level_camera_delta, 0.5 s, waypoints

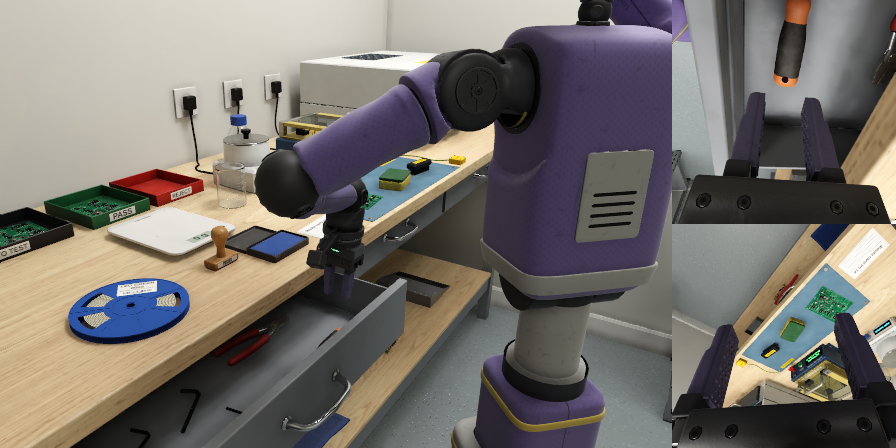R 223 -24 986, 0 100 1, -98 0 -20, 68. L 6 462 829, -8 100 -2, -84 -6 54, 25. Camera 603, 0 38 93, 100 -1 0

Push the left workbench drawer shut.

R501500499500500500500 L558544420510497536475
